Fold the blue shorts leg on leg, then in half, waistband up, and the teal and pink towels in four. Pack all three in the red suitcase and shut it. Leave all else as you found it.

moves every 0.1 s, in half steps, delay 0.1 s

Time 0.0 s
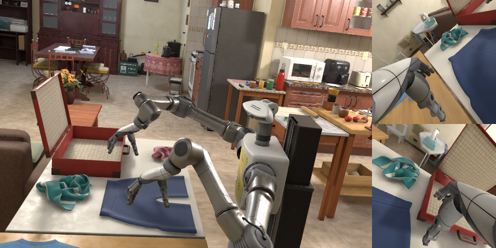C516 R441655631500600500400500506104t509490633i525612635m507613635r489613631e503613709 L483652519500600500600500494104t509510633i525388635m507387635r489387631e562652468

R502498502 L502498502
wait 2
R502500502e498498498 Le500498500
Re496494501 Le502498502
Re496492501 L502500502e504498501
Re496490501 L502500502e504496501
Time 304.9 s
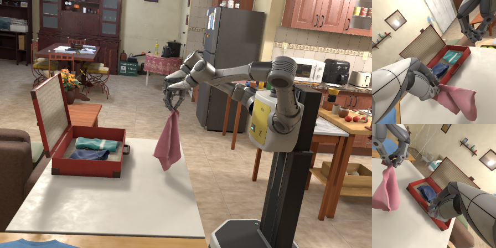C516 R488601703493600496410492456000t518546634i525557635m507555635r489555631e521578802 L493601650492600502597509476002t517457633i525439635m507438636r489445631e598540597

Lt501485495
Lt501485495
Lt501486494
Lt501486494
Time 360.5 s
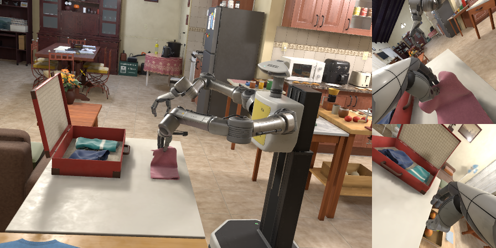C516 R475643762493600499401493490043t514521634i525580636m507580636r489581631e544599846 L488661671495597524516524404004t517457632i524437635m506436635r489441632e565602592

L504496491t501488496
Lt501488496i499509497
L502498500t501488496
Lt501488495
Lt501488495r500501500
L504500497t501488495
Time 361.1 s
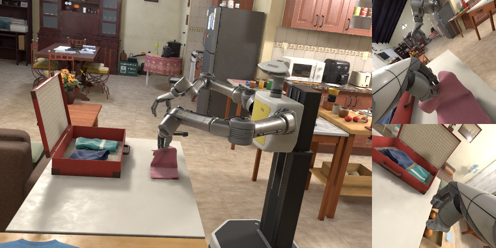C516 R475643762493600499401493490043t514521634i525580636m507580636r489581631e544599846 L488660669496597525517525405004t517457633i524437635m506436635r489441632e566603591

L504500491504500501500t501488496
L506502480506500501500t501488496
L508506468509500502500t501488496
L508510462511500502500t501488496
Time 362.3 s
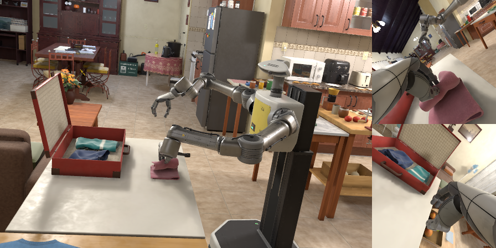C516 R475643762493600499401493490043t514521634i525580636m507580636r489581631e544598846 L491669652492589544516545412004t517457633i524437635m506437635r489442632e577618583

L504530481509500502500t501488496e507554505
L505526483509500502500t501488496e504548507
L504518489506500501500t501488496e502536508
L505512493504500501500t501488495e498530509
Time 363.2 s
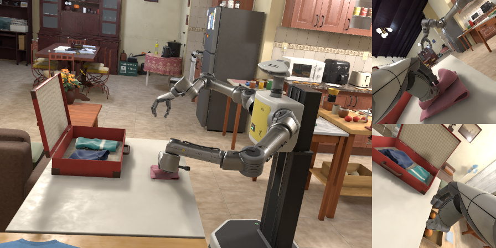C516 R475643762493600499401493490043t514521634i525580636m507580636r489581631e544598846 L492677647491585552515553417003t517457633i525438635m506437635r489442632e580631583

Lt501487495m500506498
Lt501487495
L500496502t501487495
Lt501487495r500501500
L502498502t501487495
Lt501487495
Lt501487495
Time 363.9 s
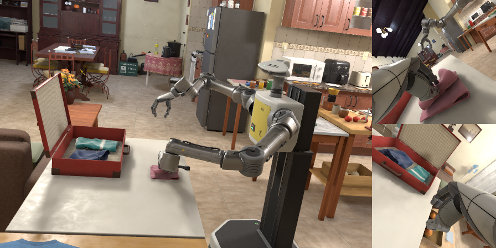C516 R475643762493600499401493490043t514521634i525580636m507580636r489581631e544598846 L492677647491585552515553417003t517457633i525438635m506437636r489443631e580631583

Lt501487495
Lt501488496r500499500
L502496500t500494498i499505498m500504498r500497500
L502494500498500500500t499504501i500499500m500499500r500493500
L502494500t499506501i500497500m500498500r500492500
L502494500498500498500t499507501i500496500m500497500
L502494500t499508500i500495500m500495499r500494500
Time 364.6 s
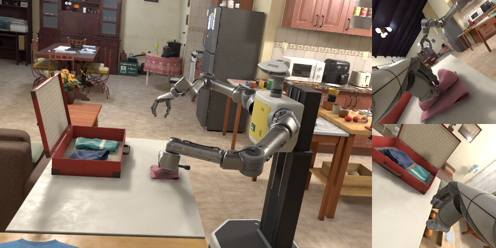C516 R475643762493600499401493490043t514521634i525580636m507580636r489581631e544598846 L492677647491585552515552416008t517461634i525437635m506436636r489437631e580631583

L502494500498500500500t499503500i500498500m500498500r500498500
L502494500t499504500i500496500m500496500r500495500
L502494500498500500500t500501500i500498500r500497500
L502494500t499504500i500495500m500495500r500494500
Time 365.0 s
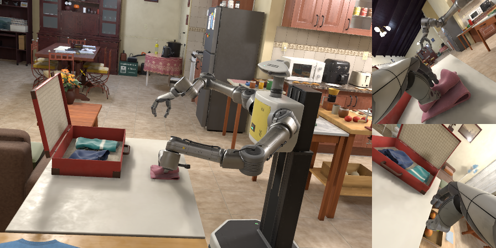C516 R475643762493600499401493490043t514521634i525580636m507580636r489581631e544598846 L492676647491586550515551415019t516467634i525433635m506432635r489432631e580630583

L502494500t500502500i500498500m500498500r500498500
L502494500498500500500t499505500i500495500m500496500r500496500
Lt499505500i500495500m500495500r500495500
hold
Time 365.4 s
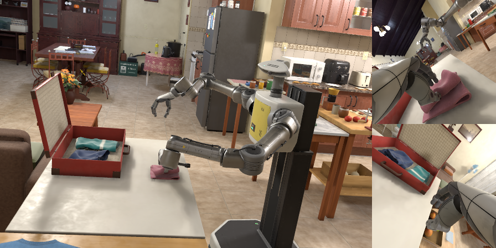C516 R475643762493600499401493490043t514521634i525580636m507580636r489581631e544598846 L492675646491586549515550415026t515471634i525428635m506428635r489427631e580629583

L502498502
Li500499500
hold
L502494502496500499500t500502500i500498500m500499500r500499500
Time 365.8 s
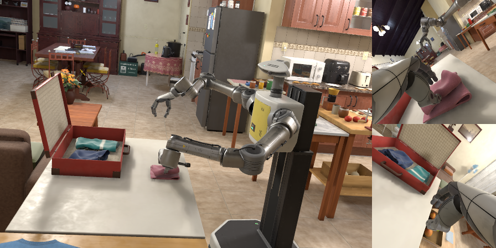C516 R475643762493600499401493490043t514521634i525580636m507580636r489581631e544598846 L492675647491587549515550415035t514475634i525424635m506423635r489423631e580629583

L503488504489500498500
L501478506481500498500t500503500i500497500m500497500r500497500
L500470510474500495500t500503500i500497500m500497500r500497500
L500468510473500495500m500497500
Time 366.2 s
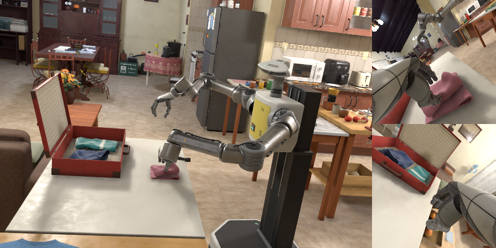C516 R475643762493600499401493490043t514521634i525580636m507580636r489581631e544598846 L491672647493591540516541410040t514477634i525421635m506421635r489421631e579624582

L502472508473500495500t500503500i500497500m500497500r500497500e483450506
L501476506479500496500i500498500e481454508
L501482506485500497500t500503500i500498500m500498500r500498500e487470507
Re497496496 L501488504490500500500
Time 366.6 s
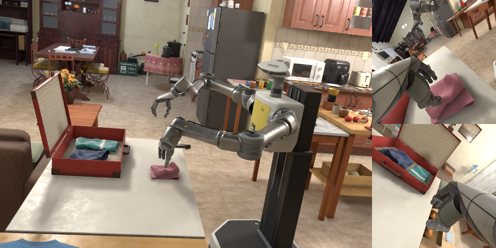C516 R475643762493600499401493490043t514521634i525580636m507580636r489581631e544598846 L491667648496597524517524404046t514480634i525418635m506418635r489417631e576614583

Lt500501500
hold
hold
hold
L503496504498500498500t500501500i500499500m500498500r500498500
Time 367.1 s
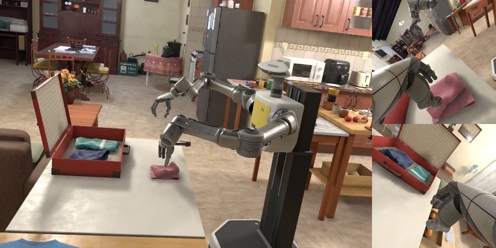C516 R475643762493600499401493490043t514521634i525580636m507580636r489581631e544598846 L491667648496598520517521404048t513481634i525417635m506417635r489417631e575611583

L506492509493500497500
L507488515489500498500t499504500i500496500m500496500r500496500
L506486517487500498500t500501500i500499500m500499500r500499500
L506488517485500499500t499504500i500496500m500497500r500496500
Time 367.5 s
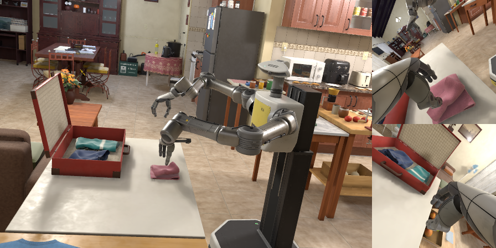C516 R475643762493600499401493490043t514521634i525580636m507580636r489581631e544598846 L492665650498599515517515403053t513484634i525415635m506414635r489414631e574609584

L508490517485500499500t500501500i500499500m500499500r500499500
L508492517483500497500t499504500i500496500m500496500r500496500
L508492517483500497500t500501500i500499500m500499500r500499500
L508492517483500497500t499504500i500496500m500496500r500496500
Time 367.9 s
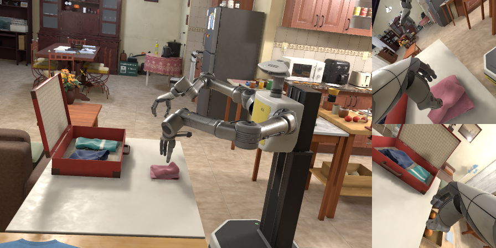C516 R475643762493600499401493490043t514521634i525580636m507580636r489581631e544598846 L493664653500600503517503402059t512486634i525412635m506411635r489411631e572604586

L509494514485500497500t500501500i500499500m500499500r500499500
L509496513483500497500t499504500i500496500m500496500r500496500
L510498510481500498500t500502500i500499500m500499500r500499500
L511508506481500498500t499505500i500495500m500496500r500496500
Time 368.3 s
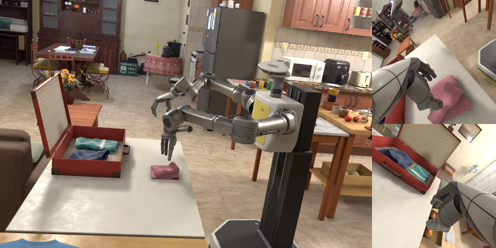C516 R475643762493600499401493490043t514521634i525580636m507580636r489581631e544598846 L495663656502600491517490402065t512489634i525409635m506408635r489408631e569600589

L509516504483502497500t500502500i500498500m500498500r500499500
L509524502485502497500t499504500i500495500m500495500r500495500e485496515
L508528500489500498500i500498500m500498500r500497500e486498513
L506526499492500500500t499505499i500495500m500495500r500495500e491508508
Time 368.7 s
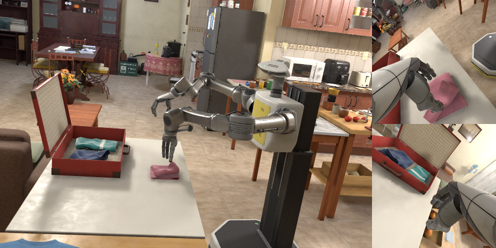C516 R475643762493600499401493490043t514521634i525580636m507580636r489581631e544598846 L496667656504598479516478404073t511493634i525404635m507404635r489404631e566598591

L506522499r500496500e493512506
L506516499496500501500
L504510499496500501500
L502504502
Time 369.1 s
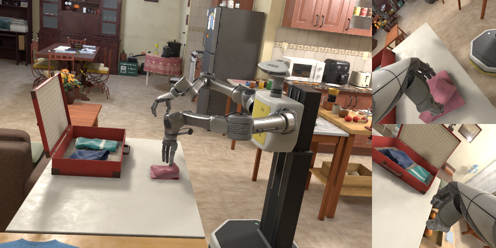C516 R475643762493600499401493490043t514521634i525580636m507580636r489581631e544598846 L497672656504597475516475405080t511497634i525401635m507401635r489400631e565599592

hold
hold
hold
L502498491
L504496481
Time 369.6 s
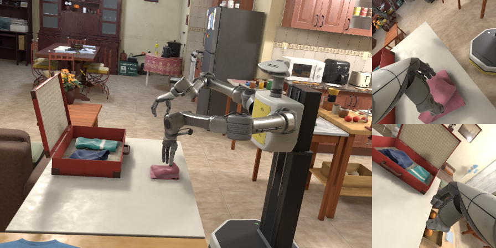C516 R475643762493600499401493490043t514521634i525580636m507580636r489581631e544598846 L497672656504597474516474405081t511497633i525401635m507401635r489400631e565599593

L505494473
L506494468
L507494464
L507496464
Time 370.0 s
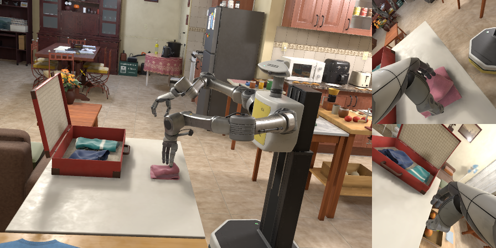C516 R475643762493600499401493490043t514521634i525580636m507580636r489581631e544598846 L497672651504597474516474405081t511497633i525401635m507401635r489400631e567599590

L506496462
L505496462
L505494464
L505494464
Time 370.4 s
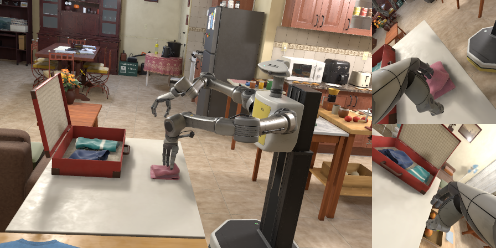C516 R475643762493600499401493490043t514521634i525580636m507580636r489581631e544598846 L498671643504597474516474405081t511497633i525401635m507401635r489400631e571599587

L505496464
L507500464e507494494
L505504464e507498494
L503506467
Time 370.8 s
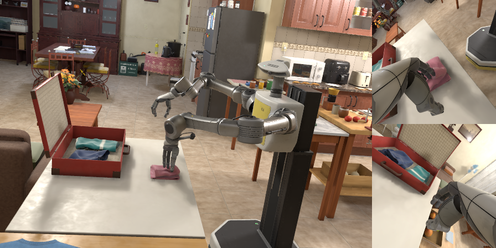C516 R475643762493600499401493490043t514521634i525580636m507580636r489581631e544598846 L499671635504597474516474405081t511497633i525401635m507401635r489400631e574598584

L504508471
L505508474
L505506483
L502504489
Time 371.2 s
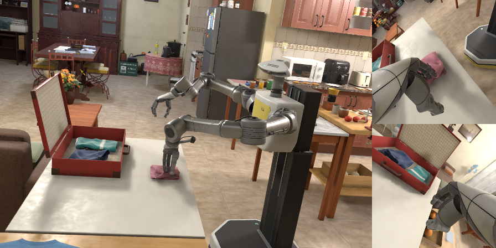C516 R475643762493600499401493490043t514521634i525580636m507580636r489581631e544597846 L500673628504597475516474405081t511497633i525401635m507401635r489400631e577599582

L501502494
hold
hold
hold
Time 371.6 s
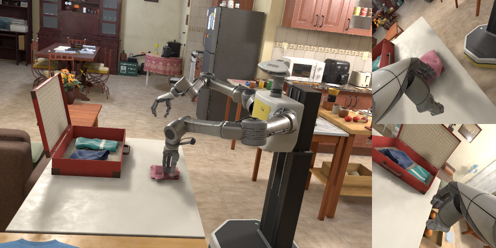C516 R475643762493600499401493490043t514521634i525580636m507580636r489581631e544597846 L500674627504597474516474405081t511497633i525401635m507401635r489400631e577600582

hold
L504498489502500500500r500501500
L505496476t500498500i500502500m500502500r500502500
L505494462504500501500
L506490458506500501500t501496501r500502500
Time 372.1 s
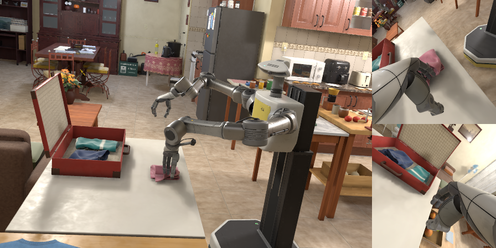C516 R475643762493600499401493490043t514521634i525580636m507580636r489581631e544597846 L500673624504597476516475404079t511497633i525402635m507402635r489401631e578600581

L503480467511500502500t501496501i500504500m500504500r500504500
L499468486515500503500t500495500i500502500m500501500r500506500
L495458497513500502500t500500499m500501500r500501500
L494452501511500502500t500498500i500503500m500503500r500503500e498486502
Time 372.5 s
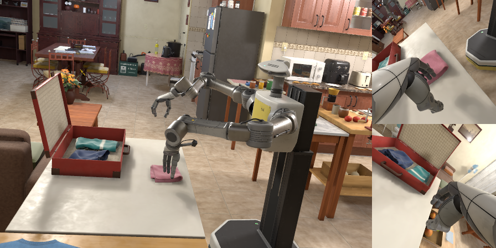C516 R475643762493600499401493490043t514521634i525580636m507580636r489581631e544597846 L500669618502599483517483403072t512492634i525405635m507404635r489405631e582600579

L495454503508500500500t501497500i500505500m500505500r500504500e497486505
L496464503506500501500t501495500i500505500m500505500e493490506
L496472503506500501500t500497500i500501500m500501500
L496478501t500491500i500505500m500502500
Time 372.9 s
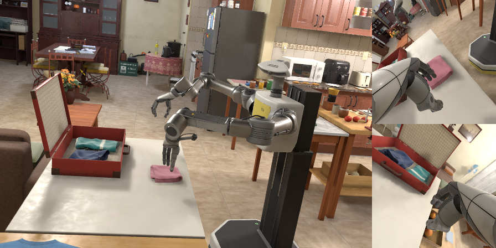C516 R475643762493600499401493490043t514521634i525580636m507580636r489581631e544598846 L498660619501599490516490402063t512488634i525409635m506409635r489409631e583597579

Lt500499500i500501500m500501500
Lt500501500m500502500
L502498502
hold
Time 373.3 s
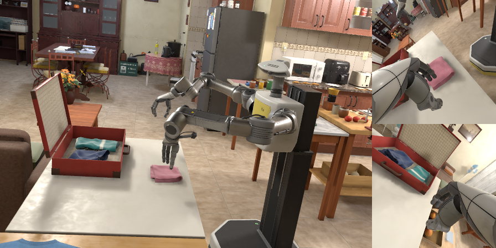C516 R475643762493600499401493490043t514521634i525580636m507580636r489581631e544598846 L498658619501600491517491402060t512487634i525411635m506410635r489410631e582596579

L503498504t500499500r500501500
L499498516t500499500i500501500m500501500
L497500533t500498500i500502500m500502500r500502500
L494502552t500497500m500501500r500502500
L492504563t500492500i500504500m500502500r500504500
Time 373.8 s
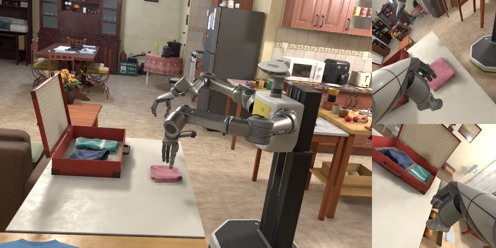C516 R475643762493600499401493490043t514521634i525580636m507580636r489581631e544598846 L497658622502600491517491402059t513486634i525411635m506412636r489411631e581596580

L494506569t500498500i500503500m500503500r500502500e470502521
L494508569t500497500m500502500r500503500e468500523
L493512567t500493499i499505499m500504499
L491514567t500499500i500503500m500503500r500503500
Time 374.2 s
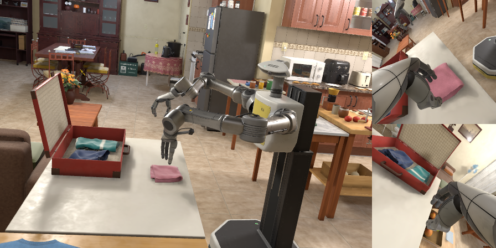C516 R475643762493600499401493490043t514521634i525580636m507580636r489581631e544598846 L495660637502600491517491402051t513482634i525415635m506414636r489414631e576596583

L493518567t500498500i500502500m500502500
L493520567t500495500i500504500m500503500r500502500
L494526562t500501500i500500501m500501500
L494530560i500500501m500501500r500501500e467512529
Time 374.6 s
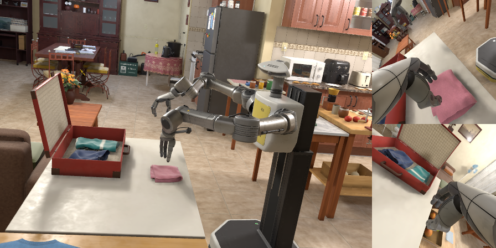C516 R475643762493600499401493490043t514521634i525580636m507580636r489581631e544598846 L493664651502600491517491402043t514477634i525419635m506417635r489417631e569599589

L496530550i500499500r500501500
L496526542
L498522531
L500516520
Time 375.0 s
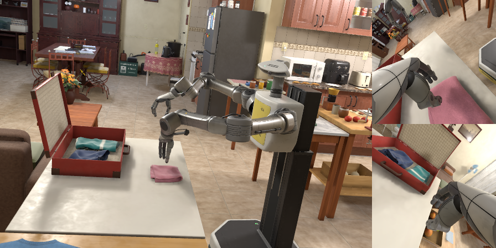C516 R475643762493600499401493490043t514521634i525580636m507580636r489581631e544598846 L491671662502600491517491402045t514480634i525419635m506418635r489418631e563601594

L502508508
hold
L502498500
hold
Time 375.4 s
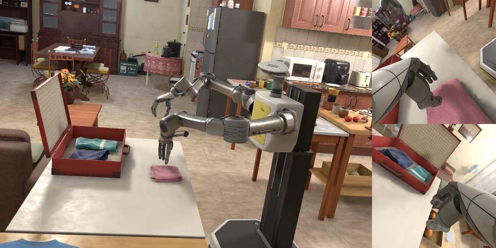C516 R475643762493600499401493490043t514521634i525580636m507580636r489581631e544598846 L491673665502600491517491402045t514480634i525419635m506418635r489418631e562603595

hold
L502506500
L502518502
L502528502
L502534502
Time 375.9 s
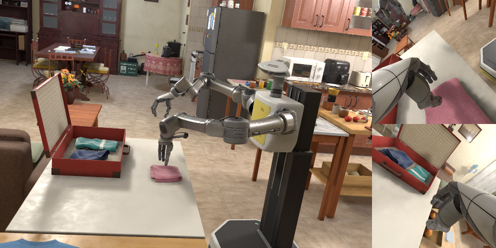C516 R475643762493600499401493490043t514521634i525580636m507580636r489581631e544598846 L491676665502600491517491402045t514480634i525419635m506418635r489418631e562604595

L504534501
L504528501
L504520499
L504516499
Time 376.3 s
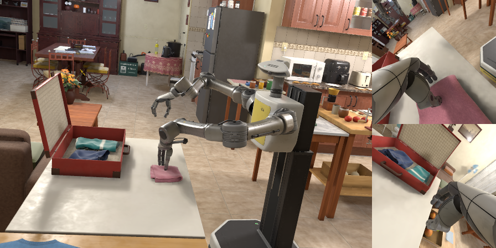C516 R475643762493600499401493490043t514521634i525580636m507580636r489581631e544598846 L491683666502600491517491402045t514480634i525419635m506418635r489418631e561608596

hold
hold
Lt500499501
hold
Li500501500m500502500r500502500
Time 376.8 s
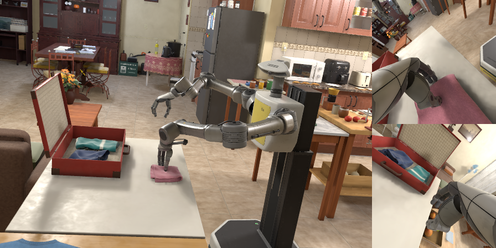C516 R475643762493600499401493490043t514521634i525580636m507580636r489581631e544598846 L491683666501600490517490402045t514480634i525419635m506418635r489418631e561609596

L504506497t500499500m500501500r500504500
L503506495500500500500t500494499i500503500m500502500r500506500
L503506495498500498500t500498500i500501500r500501500
Lt501496500i500504500m500505500r500502500
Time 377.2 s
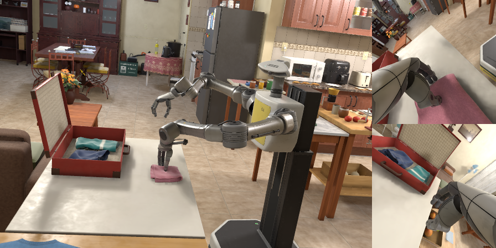C516 R475643762493600499401493490043t514521634i525580636m507580636r489581631e544598846 L491684665501599489517489402041t514478634i525421635m506420635r489423631e561609596

L504504497498500498500i500505500m500505500r500502500
Lt501496500m500505500r500505500
L504506497498500500500t501496500i500504500m500504500e495496505
Li500504500m500505500r500504500
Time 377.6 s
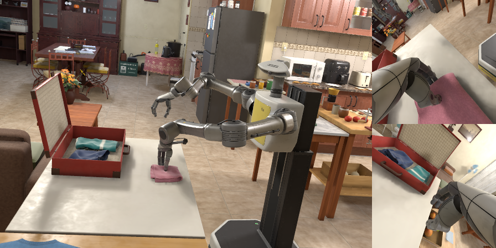C516 R475643762493600499401493490043t514521634i525580636m507580636r489581631e544598846 L491684665502599487517487402034t514476634i525426635m506426635r489426631e560608597

L505504497498500498500t501496500i500504500r500503500
L505504495t501496500i500505500m500505500r500504500
L503504495498500498500t501495500
L503504495t501494500i500505500m500504500r500504500
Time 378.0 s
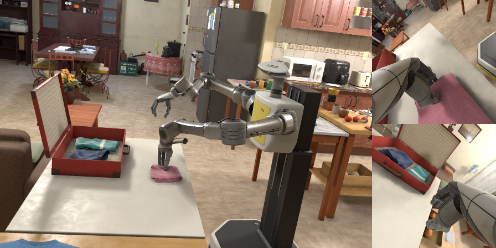C516 R475643762493600499401493490043t514521634i525580636m507580636r489581631e544598846 L491684664502599485516485403027t515474634i525430636m506431635r489430631e560607597

L505504497498500498500m500503500r500504500
Lt501494500i500505500m500504500r500505500
L504506497498500498500t501494500m500504500
L503506495t501495500i500504500m500505500r500504500
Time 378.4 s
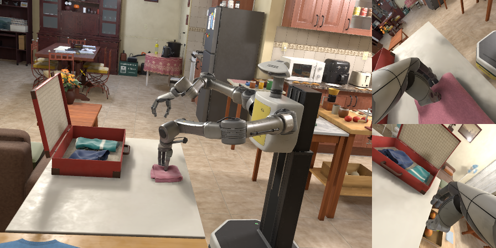C516 R475643762493600499401493490043t514521634i525580636m507580636r489581631e544598846 L491684664503599483516483403021t515471635i525434636m506434636r489434631e560606597

L503506495498498500500t501492498i500504499m500503499r500506500
L505506495496498501500t502484496i499509497m500505498r500507500
L505504495496500499500t502477493i498512496m500507497
Lt502478493i498511496
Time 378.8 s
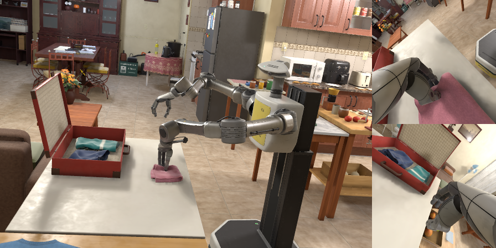C516 R475643762493600499401493490043t514521634i525580636m507580636r489581631e544598846 L492684663503598480517480404013t516467634i525440635m506437636r489441632e559605598

Lt502480493
L504504499t502480493
Lt502480494m499506497r500503499
Lt502480494i499510496
Lt502480494m500507497
Lt502480493
Lt502480493r500503499
Lt502480493
Lt502480493
Lt502480493
L504502497t502479493i498511496
L505490495502500500500t502479493m499507497
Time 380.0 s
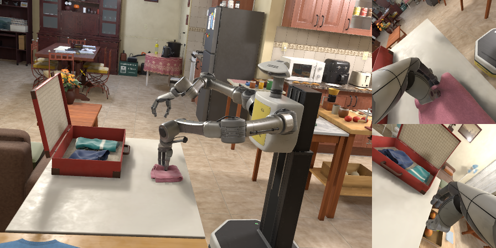C516 R475643762493600499401493490043t514521634i525580636m507580636r489581631e544598846 L492684663503598479517479404009t516465634i525441635m507438635r489442632e559605598

L504476491506500501500t502479493
L505458485510500500500t502479493m499508497
L504444481511500502500t502479493i498512495
L504436479511500502500t502479493
